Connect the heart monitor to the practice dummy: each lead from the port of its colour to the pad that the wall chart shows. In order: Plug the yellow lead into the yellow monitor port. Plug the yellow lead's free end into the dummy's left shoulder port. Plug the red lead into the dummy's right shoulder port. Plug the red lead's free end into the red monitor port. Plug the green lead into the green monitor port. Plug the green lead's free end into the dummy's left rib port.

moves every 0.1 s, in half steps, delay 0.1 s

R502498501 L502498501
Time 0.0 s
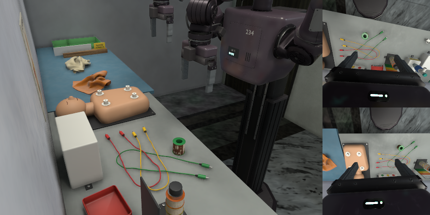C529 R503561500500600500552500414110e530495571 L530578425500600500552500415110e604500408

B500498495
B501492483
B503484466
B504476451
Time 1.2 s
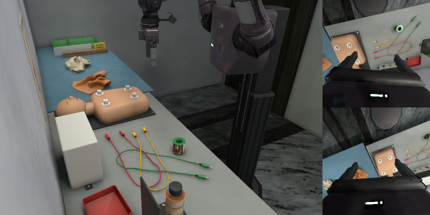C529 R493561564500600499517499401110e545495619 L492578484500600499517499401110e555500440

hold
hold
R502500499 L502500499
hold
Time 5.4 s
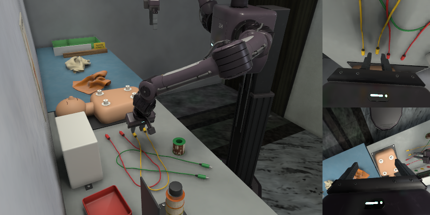C529 R493561563500600500517500401110e545495619 L477652468479587546409500458028e552553411

L495518510
L495520510
L495518510
L495518512
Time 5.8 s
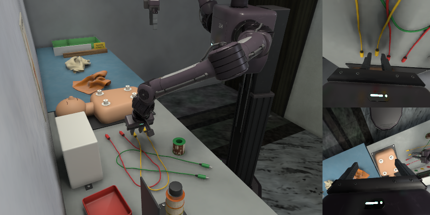C529 R493561563500600500517500401110e545495619 L475656469479587546409500458028e549555413

L495518510
L496516507
L500510506
L501502504
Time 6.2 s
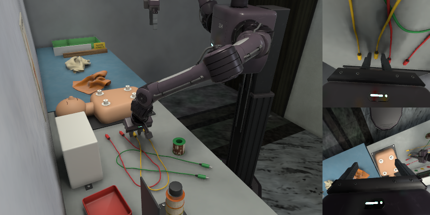C529 R493561563500600500517500401110e545495619 L474660471479587546409500458028e547557414

hold
L502498501500500500472
hold
hold
hold
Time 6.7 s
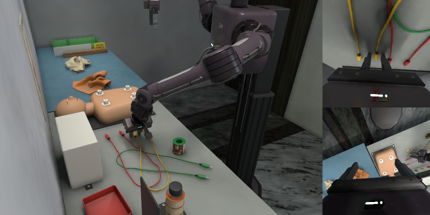C529 R493561563500600500517500401110e545495619 L474660472479587546409500458027e547557414

hold
hold
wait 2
L489482499498498501500
L474466497498494499500
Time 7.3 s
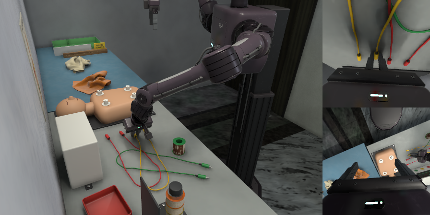C529 R493561563500600500517500401110e545495619 L474660471479587545409500458013e547557415

L464460492496480495500e482480511
L460464485493466492500e481480514
L460468476491456490500
L463474473491452492500
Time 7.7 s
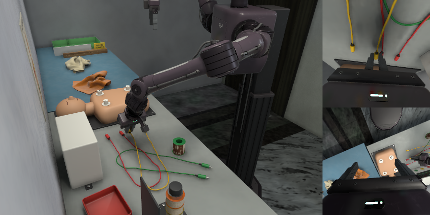C529 R493561563500600500517500401110e545495619 L465652469475589538419502442013e544553417

L464482471492450494500
L468486468493450496500
L472490467493450498500
L473492466495448497500e484502515
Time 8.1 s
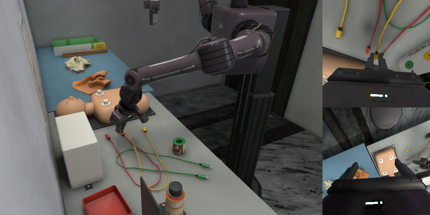C529 R493561563500600500517500401110e545495619 L458649463469592524442502418013e542553418

L477494465496448499500e484502515
L481496462495450504500e487504512
L486500458497450505500e493508506
L493500456498450507500e499510502
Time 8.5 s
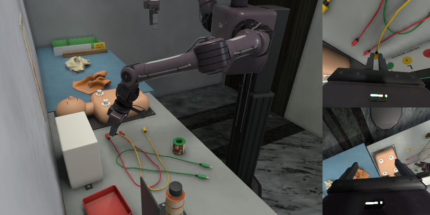C529 R493561563500600500517500401110e545495619 L452648453462593505483498401013e540554420

L509500458498450509500e506510492
L524504460498450509500e511512486
L528504461499452511500e515512487
L520504463500458513500e512510490
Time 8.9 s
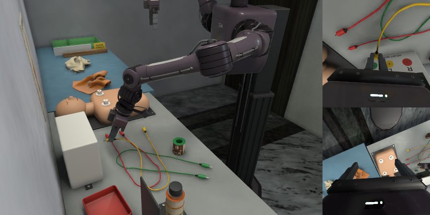C529 R493561563500600500517500401110e545495619 L454649444458590488521498402013e544556417

L498502465499466511500
L477500469498474507500
L468498476499486504500
L472500483
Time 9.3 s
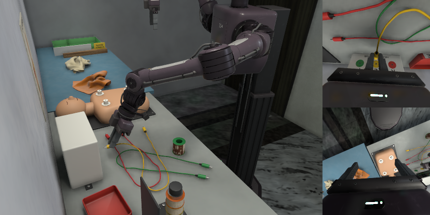C529 R493561563500600500517500401110e545495619 L452649436456587477544499410013e542557419

L485498492
hold
hold
hold
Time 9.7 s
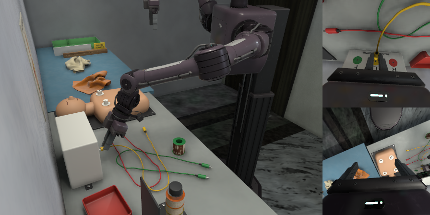C529 R493561563500600500517500401110e545495619 L449649435455587477544500410013e541558419

hold
L498498499
L494500495
L493500496
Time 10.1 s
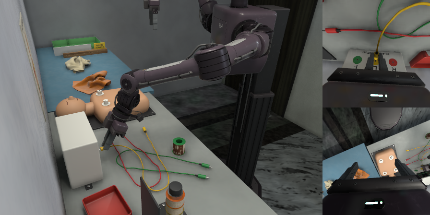C529 R493561563500600500517500401110e545495619 L448649434455587477544499410013e541558420

L493498496
L493496496
L493498498
L493498496
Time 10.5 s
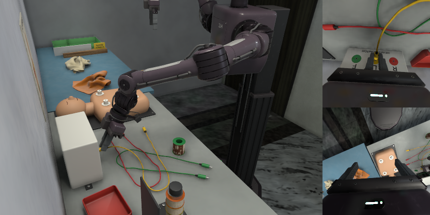C529 R493561563500600500517500401110e545495619 L446649433455587478544500410013e540558421

L490498495
L488498493
L490498493
L488498493
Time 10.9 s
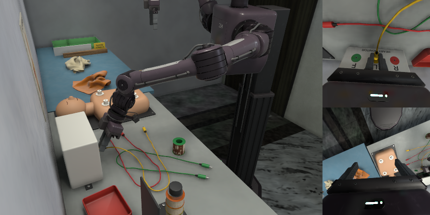C529 R494561563500600500517500401110e545495619 L445649433456587478544499410013e539559422

L485498490
L482496489
L480496489
L483498490
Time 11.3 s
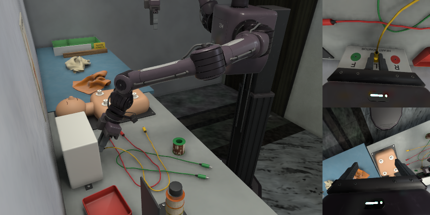C529 R494561563500600500517500401110e544495619 L443649432457587478544499410013e538559423

L482498489
hold
hold
hold
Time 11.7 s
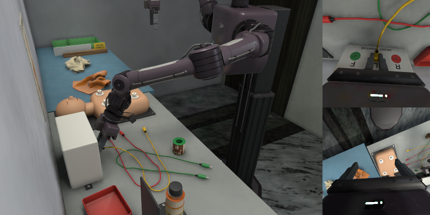C529 R494561563500600500517500401110e544495619 L442649431457588478544499410013e537559424

L490498493
L492498494
L494498495
L497498497
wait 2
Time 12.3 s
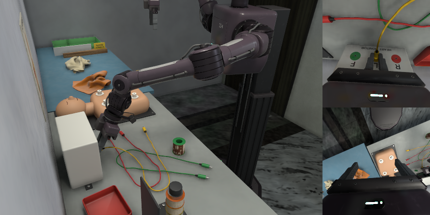C529 R493561563500600500517500401110e544495619 L442649431456587478544499410013e537559423

L499498498
L504498501
L507498502
L509498504e498492501
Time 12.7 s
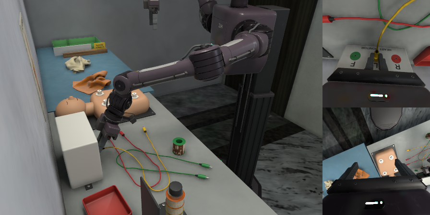C529 R493561563500600500517500401110e545495619 L442649431455586477544499410013e538559422

Le497496503
hold
hold
hold
L504496501500500500500
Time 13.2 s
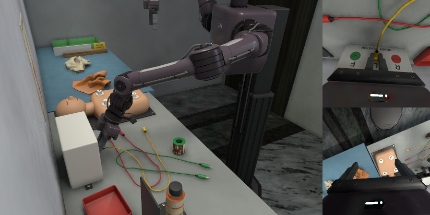C529 R493561563500600500517500401110e545495619 L442649431455586477544500410013e538558422

hold
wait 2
L504496501500500500514
hold
hold
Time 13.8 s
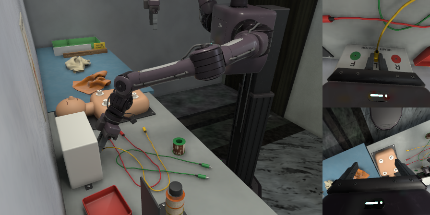C529 R493561563500600500517500401110e545495619 L442649431454586478544500410013e539559422

hold
hold
hold
L507494504
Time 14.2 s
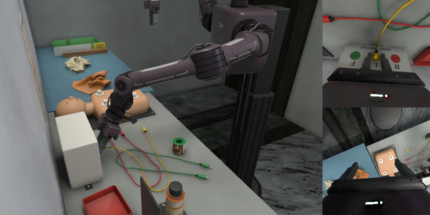C529 R494561563500600500517500401110e545495619 L442649431454586478544500410027e539558422

L520476513499500498500
L535458521499504496500
L549450532500514494500
L557456538500526492500
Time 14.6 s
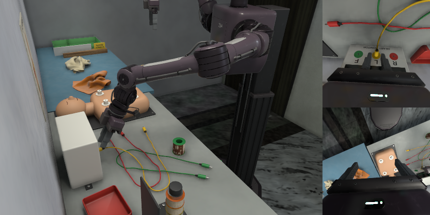C529 R493561563500600500517500401110e545495619 L448643435456587479542499409027e541556420

L554472543500538487500e524478481
L550488544500544485500e519482486
L547498540500548487500e521488486
L545502539501548489500
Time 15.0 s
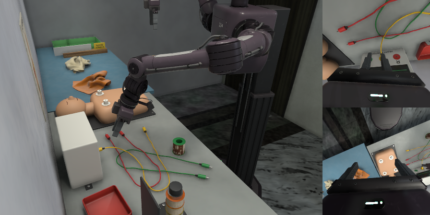C529 R493561563500600500517500401110e544495619 L459638444459591491513496401027e548551414

L542500538504548491500
L542500538504548493500
L540504536503548495500
L539504534503550497500
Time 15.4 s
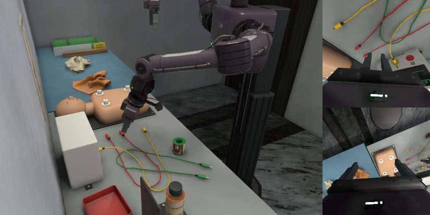C529 R493561563500600500517500401110e544495619 L469639453465593509472499404027e554550410

L540504536505550496500e514494492
L538504537506548498500
L538504537507548502500
L540508538507548504500
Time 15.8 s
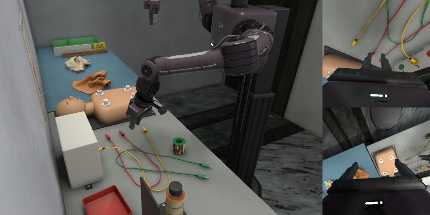C529 R493561563500600500517500401110e544495619 L477640461472593525438503422027e558550408

L540508538507548504500
L537512541508548506500
L533518542509544508500
L527524542509540508500
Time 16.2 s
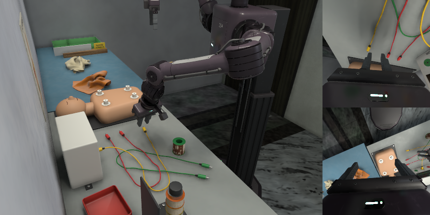C529 R493561563500600500517500401110e544495619 L485643469480590539414503448027e560552407

L517530539509534508500e481508512
L508532533506526507500
L501530527504516505500
L499524519502508501500
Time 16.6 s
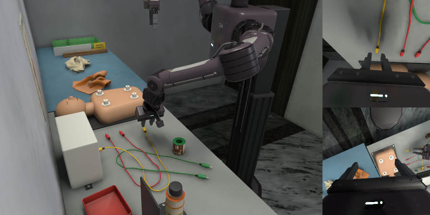C529 R493561563500600500517500401110e544495619 L487650477484587547406501467027e555554409

L500512508
hold
hold
hold
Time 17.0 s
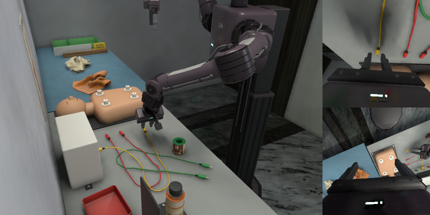C529 R493561563500600500517500401110e544495619 L487652478485587548405501468027e554555410

L497508505
L493520510499500502500
L491526513
L491524513
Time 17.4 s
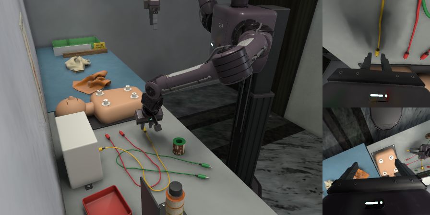C529 R493561563500600500517500401110e544495619 L486655479484587547405500468027e553556410

L495520512
L499518511
L500510506
L501502504
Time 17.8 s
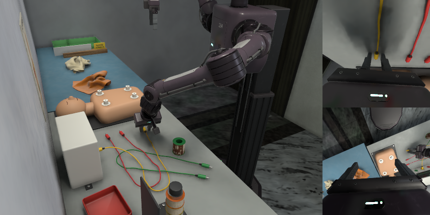C529 R493561563500600500517500401110e544495619 L485660481484587547405500468027e549559413

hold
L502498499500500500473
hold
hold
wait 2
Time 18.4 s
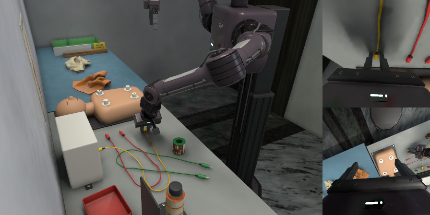C529 R493561563500600500517500401110e544495619 L484660481484587547405500468013e549559413

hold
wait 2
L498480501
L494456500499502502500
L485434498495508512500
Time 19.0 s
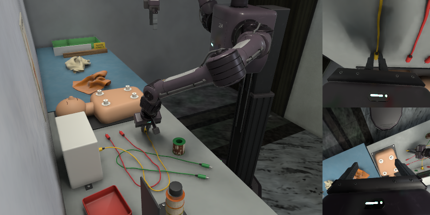C529 R493561563500600500517500401110e544495619 L484657481484587547405500468013e550558412

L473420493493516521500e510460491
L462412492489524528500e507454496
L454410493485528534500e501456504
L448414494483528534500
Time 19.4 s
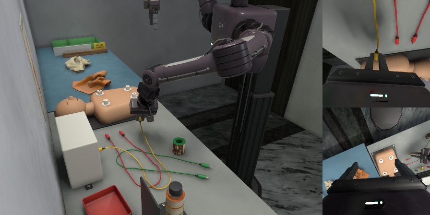C529 R493561563500600500517500401110e544495619 L477640479475586544403481483011e553548411

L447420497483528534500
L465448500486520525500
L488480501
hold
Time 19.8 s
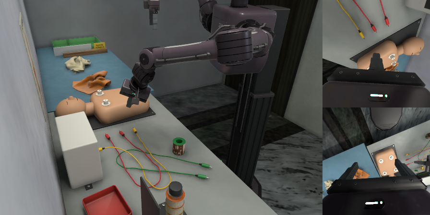C529 R493561563500600500517500401110e544495619 L468626479465585540408461502000e553544412

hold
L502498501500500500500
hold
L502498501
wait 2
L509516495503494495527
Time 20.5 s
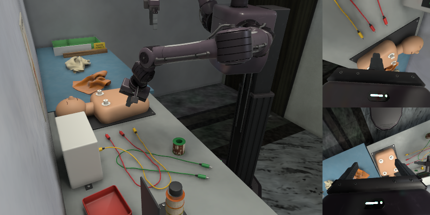C529 R493561563500600500517500401110e545495619 L468626479465585540408461502000e553543412

L518534489509486487500
L523548485513478480500
L525554485515472473500
L523558487516470470500
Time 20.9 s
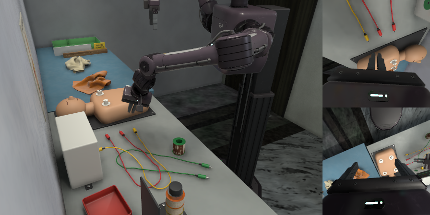C529 R493561563500600500517500401110e545495619 L472636476471586543404475485020e553549411

L520556490514470471500
L517552495511474474500
L514550498508478479500e483520513
L507542504504486486500
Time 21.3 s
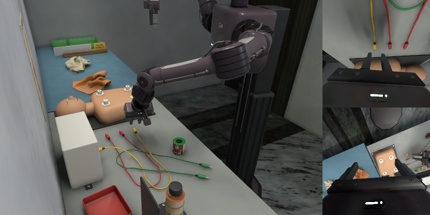C529 R493561563500600500517500401110e545495619 L475648474480587546407497464027e551554412

L502532508502494493500
L502516508
hold
hold
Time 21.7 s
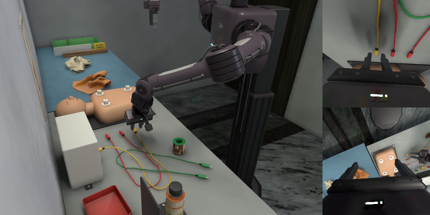C529 R493561563500600500517500401110e545495619 L475653475481587546408501462027e549556413

hold
hold
L498508507
L495518512
L494524516
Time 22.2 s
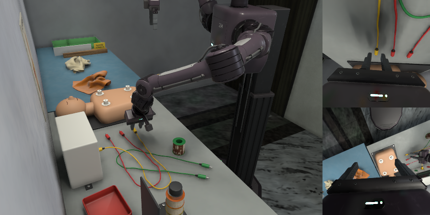C529 R493561563500600500517500401110e544495619 L475653476481587546408500462027e548557414

L494524516501500502500
L496520514
L499516511
L500508506
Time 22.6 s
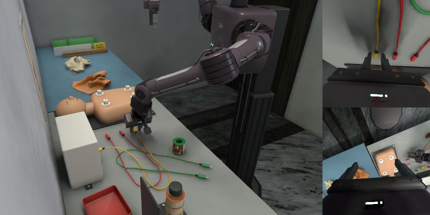C529 R493561563500600500517500401110e545495619 L473659479481587546408500462027e545561416

hold
hold
L502498501500500500473
hold
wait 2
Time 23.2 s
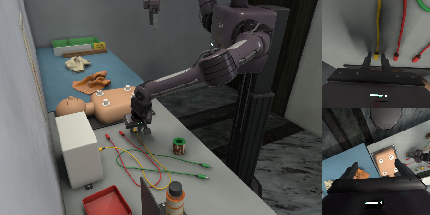C529 R493561563500600500517500401110e545495619 L473660480481586546408500462025e545561417

hold
hold
hold
hold
L500478500
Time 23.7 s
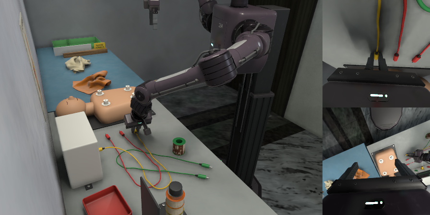C529 R493561563500600500517500401110e544495619 L473660480481586546408500462012e545561417

L496456499499502502500
L482434497495510512500
L472420496492518521500e503456495
L462410497487524529500
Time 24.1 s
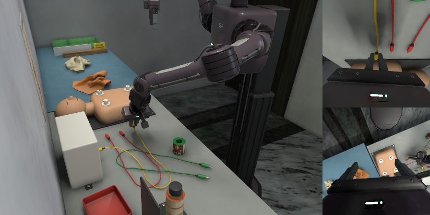C529 R493561563500600500517500401110e545495619 L469647479476586545406491468012e546554415

L455410496482530532500
L451418497480530533500
L451424502481530535500
L451428504479530535500e490462515
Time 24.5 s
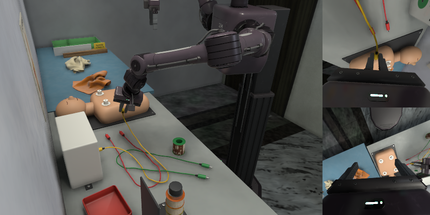C529 R493561563500600500517500401110e545495619 L459629478464584540407464493012e546545416

L450432506477530534500
L451438510476528532500
L450444515476528532500
L447448519473528531500
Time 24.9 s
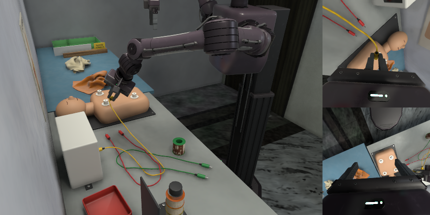C529 R493561563500600500517500401110e545495619 L447615480452581534420443522012e544538420

L448454523472528531500
L449460532471526529500
L450466535469526530500
L452472541469526528500e464476554
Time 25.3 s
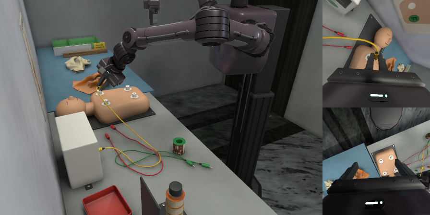C529 R493561563500600500517500401110e545495619 L435607487441576528442436550012e538533428

L453478547466524527500
L455484555466524527500
L461492559466524527500
L465498560464522527500
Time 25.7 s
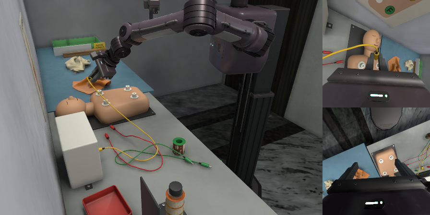C529 R493561563500600500517500401110e545495619 L426604497432570522463442572012e532529438

L471502565462522526500e465514566
L481508570461520524500
L488514574461518522500
L498522578461518522500e473520579
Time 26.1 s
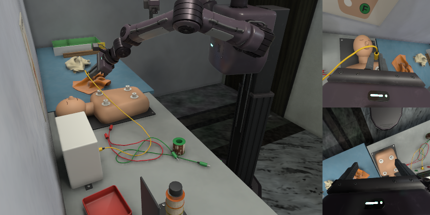C529 R493561563500600500517500401110e545495619 L419606514422561513488465593012e524531457

L506530579460518520500e476532574
L515540573461516517500e479538573
L520548563467514516500e482546561
L519550544474510512500e485554542
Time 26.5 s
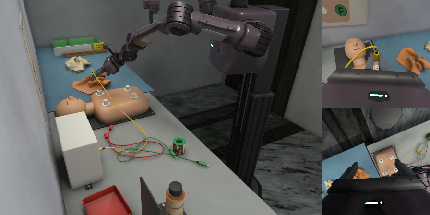C529 R493561563500600500517500401110e545495619 L422615531415553507504492600012e519538472

L514548527484506509500e490552524
L510542514493502504500e494544514
L507532504e497536503
L504516501e496524501
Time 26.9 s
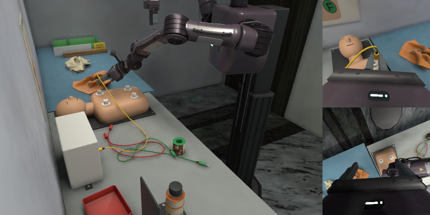C529 R493561563500600500517500401110e545495619 L424624535414550505506500600012e518547475

Le501510498
hold
hold
hold
